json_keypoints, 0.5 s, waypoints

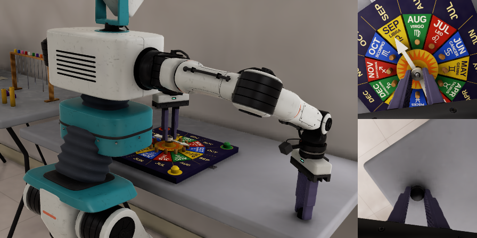R 238 -572 18, 0 0 -100, 64 76 0, 31. L 352 -1 67, 0 0 -100, -92 38 1, 25. Base. Camera -773 -906 573, 76 58 -29, 62 -79 4
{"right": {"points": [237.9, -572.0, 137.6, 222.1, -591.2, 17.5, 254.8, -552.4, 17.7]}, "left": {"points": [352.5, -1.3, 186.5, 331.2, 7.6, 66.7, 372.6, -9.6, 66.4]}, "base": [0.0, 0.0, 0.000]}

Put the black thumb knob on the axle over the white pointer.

{"right": {"points": [238.0, -572.2, 137.8, 232.0, -579.6, 17.7, 245.1, -564.2, 17.8]}, "left": {"points": [352.6, -1.3, 180.3, 324.5, 10.7, 60.5, 379.6, -12.7, 60.2]}, "base": [-0.1, 0.0, 0.000]}
